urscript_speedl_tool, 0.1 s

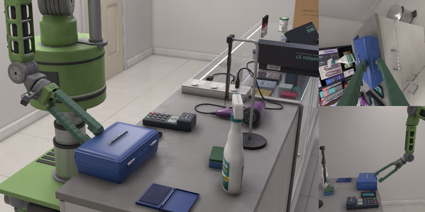R -214 635 1333, 74 56 -38, -50 83 25, 45. Camera 707, 0 37 93, 100 -1 0

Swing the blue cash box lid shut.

speedl(in_tool([0.000, -0.028, -0.112, 0.00, 0.00, 0.00]), a=5)
rq_move(110)
